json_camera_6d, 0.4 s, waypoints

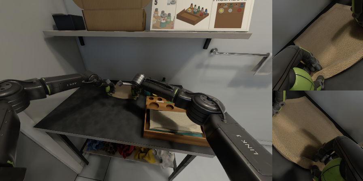R -18 46 673, -5 80 59, -7 -60 80, 13, tips 17 41 119, 20 64 123, 4 73 124, -12 71 122, -27 74 109. L -188 29 696, 8 81 58, -37 56 -74, 14, tips 16 -40 119, 21 -65 123, 4 -73 124, -12 -71 122, -28 -74 109. Base. Head 8 35. Camera 444, 0 -81 -58
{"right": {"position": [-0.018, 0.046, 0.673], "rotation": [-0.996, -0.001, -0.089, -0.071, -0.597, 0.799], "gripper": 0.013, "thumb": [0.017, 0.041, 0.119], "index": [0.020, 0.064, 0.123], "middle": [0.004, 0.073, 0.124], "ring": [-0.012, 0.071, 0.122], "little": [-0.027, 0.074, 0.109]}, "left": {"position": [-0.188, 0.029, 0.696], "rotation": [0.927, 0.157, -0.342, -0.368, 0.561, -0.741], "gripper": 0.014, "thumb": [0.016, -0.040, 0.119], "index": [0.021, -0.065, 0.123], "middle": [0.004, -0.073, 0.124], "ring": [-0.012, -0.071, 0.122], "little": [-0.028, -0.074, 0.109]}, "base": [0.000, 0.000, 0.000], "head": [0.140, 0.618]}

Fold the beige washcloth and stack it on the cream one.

{"right": {"position": [-0.018, 0.048, 0.673], "rotation": [-0.996, -0.002, -0.090, -0.072, -0.594, 0.801], "gripper": 0.015, "thumb": [0.015, 0.034, 0.123], "index": [0.020, 0.062, 0.123], "middle": [0.004, 0.067, 0.124], "ring": [-0.012, 0.064, 0.122], "little": [-0.027, 0.065, 0.109]}, "left": {"position": [-0.189, 0.031, 0.696], "rotation": [0.933, 0.146, -0.330, -0.353, 0.561, -0.749], "gripper": 0.016, "thumb": [0.016, -0.034, 0.122], "index": [0.021, -0.064, 0.124], "middle": [0.004, -0.066, 0.124], "ring": [-0.012, -0.063, 0.122], "little": [-0.028, -0.065, 0.109]}, "base": [0.000, 0.000, -0.001], "head": [0.140, 0.621]}
